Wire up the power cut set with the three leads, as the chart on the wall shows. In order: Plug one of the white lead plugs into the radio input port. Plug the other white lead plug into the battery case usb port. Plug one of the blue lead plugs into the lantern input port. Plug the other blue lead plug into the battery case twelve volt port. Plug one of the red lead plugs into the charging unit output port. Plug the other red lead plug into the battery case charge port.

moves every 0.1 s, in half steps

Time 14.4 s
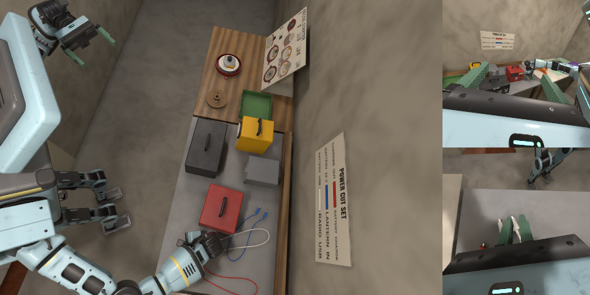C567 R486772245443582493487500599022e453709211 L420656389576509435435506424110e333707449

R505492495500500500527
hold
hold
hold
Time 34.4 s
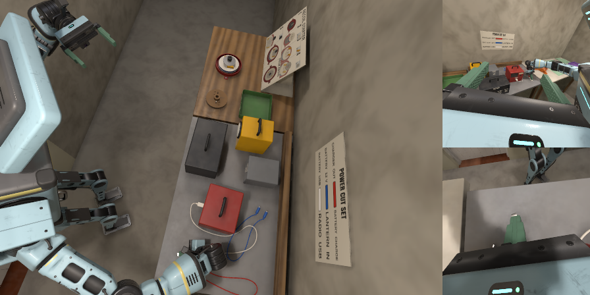C567 R488774239439579500500500600000e453709211 L420656389576509435435506424110e333707450

R500498502
R500494500
R500490498500500500540
R503490497500500500540
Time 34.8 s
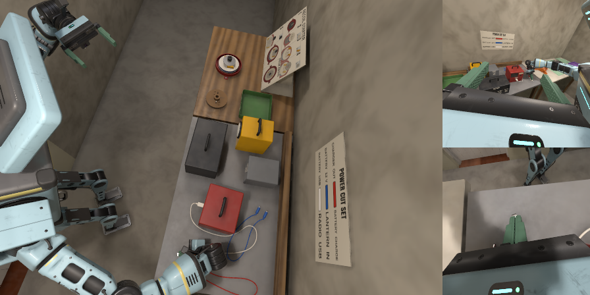C567 R488773239439579500500500600008e453709211 L420656389576509435435506424110e333707450

R504492493500500500540
R505494489500500500529
R505494489
R504496493
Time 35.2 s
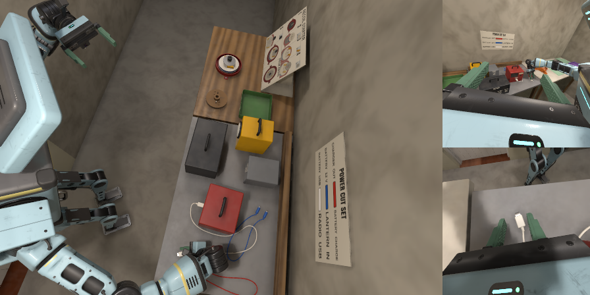C567 R489771237439579500500500600044e453708210 L420656389576509435435506424110e333707450

hold
hold
hold
hold
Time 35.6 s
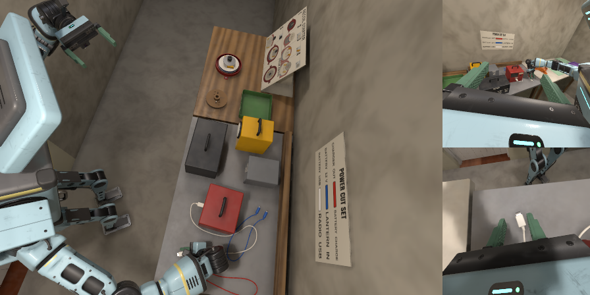C567 R489771237439579500500500600044e453708210 L420656389576509435435506424110e333707450

R499502504500492500484
R498506508500484500500e506496510
R498510510500482500500
R500514508500482500500
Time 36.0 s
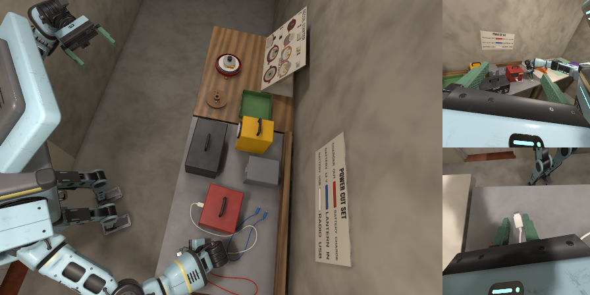C567 R489772239439579494490500599028e454708212 L420656389576509435435506424110e333707449

R499522504
R500522502500496500500
R500518498
R500512500
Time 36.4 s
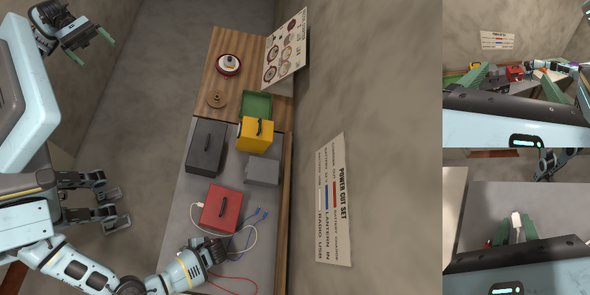C567 R489776239439579491486500599028e454710214 L420656389576509435435506424110e333707449

hold
R500506500
hold
R500506500500500500472
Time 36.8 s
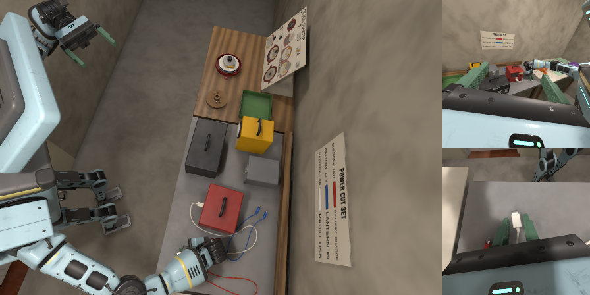C567 R489776239439579491486500599028e455710214 L420656389576509435435506424110e333707449

hold
hold
hold
hold
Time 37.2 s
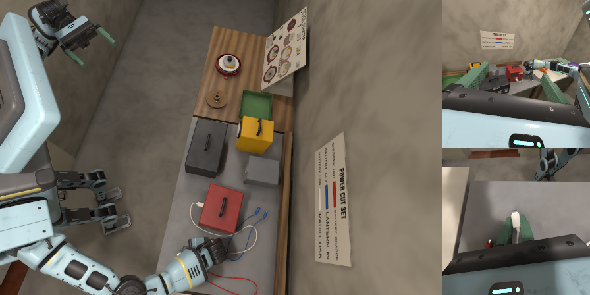C567 R489776238439579491486501599017e455710215 L420656389576509435435506424110e333707449

hold
hold
hold
R497478505
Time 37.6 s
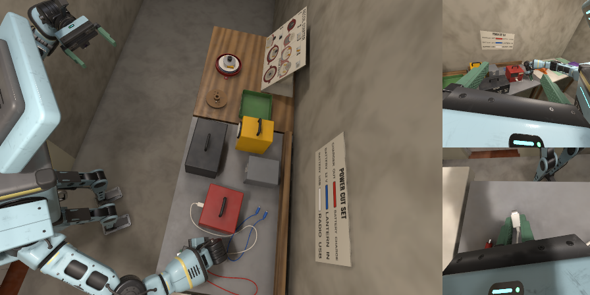C567 R489776239439579491486501599017e455710215 L420656389576509435435506424110e333707449

R496454507502504500500
R492448515500514500500
R483462527500526500500
R480476534500534502500
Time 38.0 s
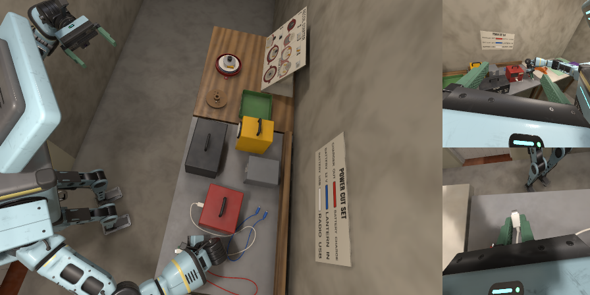C567 R486767243439579499499501600017e453706210 L420656389576509435435506424110e333707449

R479482536501538502500
R479484538502538500500
R481484539502538500500
R479486538500538500500
